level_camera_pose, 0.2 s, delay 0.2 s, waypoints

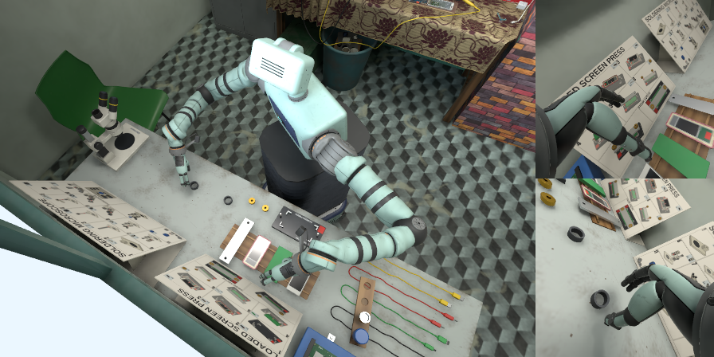R -389 1087 586, -2 100 -1, 5 -1 -100, 55, tips 12 5 105, 18 73 106, 3 73 106. L -25 931 180, -19 95 25, 83 2 56, 81, tips 13 10 103, 18 -89 104, 3 -90 105. Base. Camera 1159, -5 89 46, 100 5 0
R403772396498600499505499400055t500500500i500500500m500500500 L494733295481595525583502556081t500500500i500500500m500500500 B500500500

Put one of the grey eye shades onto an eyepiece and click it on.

R405776393500600499506499400056 L494733295480595524583503555081
